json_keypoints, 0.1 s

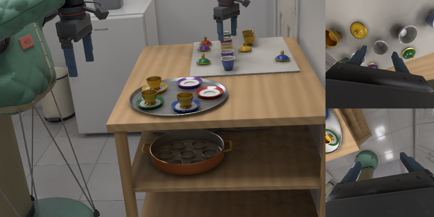R 513 -431 243, 0 0 -100, 0 -100 0, 110. L 826 345 93, 0 0 -100, -57 -82 0, 72. Base. Camera 973 -1500 594, -21 89 -40, 98 19 -9
{"right": {"points": [513.0, -430.7, 362.7, 513.0, -366.1, 242.5, 512.9, -496.1, 242.9]}, "left": {"points": [826.7, 345.0, 213.5, 800.0, 306.7, 93.7, 852.4, 382.8, 93.3]}, "base": [0.0, 0.0, 0.000]}

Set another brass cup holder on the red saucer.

{"right": {"points": [512.8, -430.8, 362.9, 512.8, -366.2, 242.7, 512.7, -496.2, 243.1]}, "left": {"points": [853.8, 389.0, 212.2, 825.9, 351.5, 92.4, 880.3, 426.2, 92.1]}}
